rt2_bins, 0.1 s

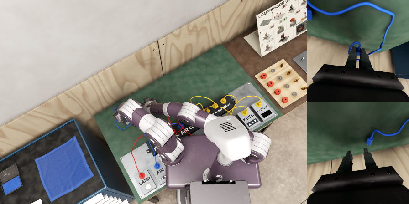R 421 343 54, 53 26 -80, -42 91 1, 36. L 364 512 63, 46 41 -79, -66 75 1, 15. Base. Camera -220 128 1554, 39 11 -91, 0 -99 -12

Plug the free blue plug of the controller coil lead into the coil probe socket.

0 128 128 128 128 128 128 158 128 128 128 128 128 128 255 128 128 128
